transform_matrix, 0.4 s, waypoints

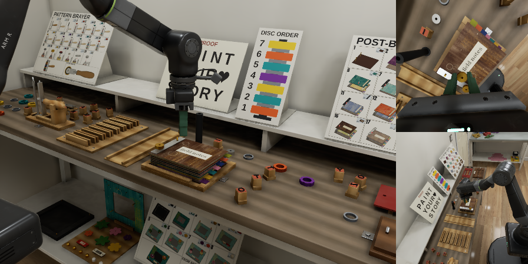R 543 -258 107, 0 -1 -100, -83 -56 0, 23. Base. Camera -243 -716 462, 82 43 -37, 47 -88 2
matrix: 0.559 -0.829 0.002 0.543 -0.829 -0.559 -0.006 -0.258 0.006 0.002 -1.000 0.107; gripper: 0.023
base: 0.000 0.000 0.000

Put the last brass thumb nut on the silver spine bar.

matrix: 0.863 -0.504 0.008 0.560 -0.504 -0.863 -0.001 -0.208 0.007 -0.004 -1.000 0.094; gripper: 0.000
